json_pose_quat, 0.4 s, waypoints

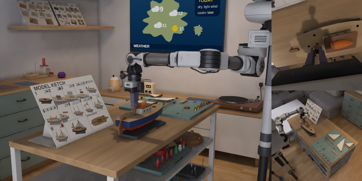R 691 369 152, 0 0 -100, 1 -100 0, 14. Base. Camera -153 1639 521, 54 -82 -19, -84 -55 0
{"arm": {"position": [0.691, 0.369, 0.152], "rotation": [0.001, -1.000, -0.007, -0.001], "gripper": 0.014}, "base": [0.000, 0.000, 0.000]}

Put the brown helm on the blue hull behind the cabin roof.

{"arm": {"position": [0.691, 0.367, 0.147], "rotation": [0.002, -1.000, -0.012, -0.002], "gripper": 0.000}}
